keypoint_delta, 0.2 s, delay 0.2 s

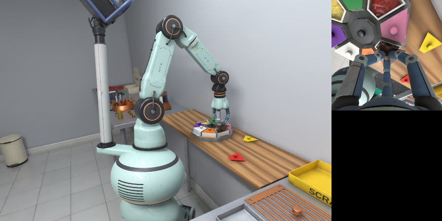R 262 427 1065, 1 100 0, 57 0 -82, 10, tips 0 -13 146, 11 7 146, -11 7 146. Camera 512, -3 29 96, 100 9 0

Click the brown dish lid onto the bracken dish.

R497501503507500493495500508t500512493i487491492m514490491
